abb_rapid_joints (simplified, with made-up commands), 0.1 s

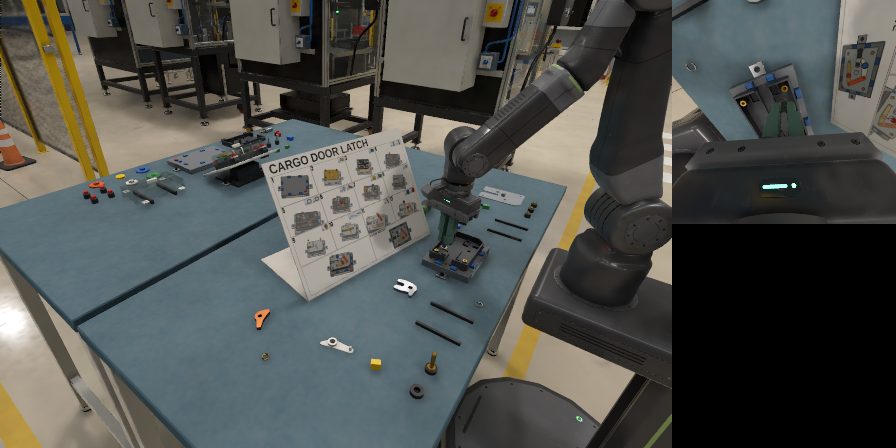R joints -33 25 114 0 41 -43, 377 126 70, 0 0 -100, 97 -25 0, 9. Torso joints 487. Base. Camera 141 887 553, 51 -69 -52, -80 -60 2
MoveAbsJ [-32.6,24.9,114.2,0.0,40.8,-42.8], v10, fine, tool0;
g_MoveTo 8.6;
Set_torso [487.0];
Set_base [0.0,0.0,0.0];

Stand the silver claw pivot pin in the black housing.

MoveAbsJ [-32.4,24.9,114.5,0.0,40.4,-42.9], v20, fine, tool0;
g_MoveTo 0.1;
Set_base [0.1,-0.1,0.0];
